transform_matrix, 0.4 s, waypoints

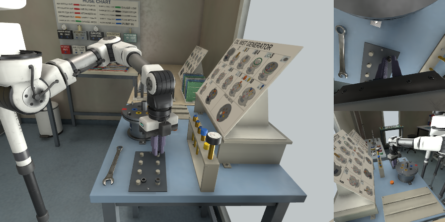R 609 -90 877, 0 0 -100, 96 30 0, 13. Camera 485 -579 1237, 26 88 -40, 96 -26 5
matrix: -0.296 0.955 0.000 0.609 0.955 0.296 0.001 -0.090 0.001 0.001 -1.000 0.877; gripper: 0.013

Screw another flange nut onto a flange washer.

matrix: -0.418 0.908 0.000 0.609 0.908 0.418 0.002 -0.089 0.001 0.001 -1.000 0.901; gripper: 0.009
